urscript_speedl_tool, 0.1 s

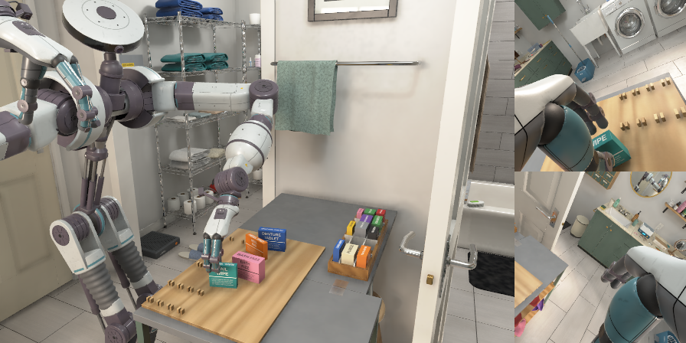R -353 101 665, 0 100 0, 95 0 -32, 119, tips 21 -14 152, 30 130 154, 6 130 155. L -131 584 989, -3 99 -13, 14 13 98, 38, tips 21 -29 154, 34 -86 154, 9 -88 155. Base. Camera 1490, 0 29 96, 100 1 0

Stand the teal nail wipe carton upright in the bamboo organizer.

speedl(in_tool([0.000, 0.000, 0.000, 0.00, 0.00, 0.00]), a=5) # right
rq_move(0) # right
set_thumb([0.000, 0.000, 0.000]) # right
set_index([0.000, 0.000, 0.000]) # right
set_middle([0.000, 0.000, 0.000]) # right
speedl(in_tool([0.000, 0.000, 0.000, 0.00, 0.00, 0.00]), a=5) # left
rq_move(182) # left
set_thumb([0.001, 0.003, -0.010]) # left
set_index([0.000, -0.011, 0.000]) # left
set_middle([0.000, -0.012, -0.010]) # left
set_base([0.000, 0.000, 0.00])
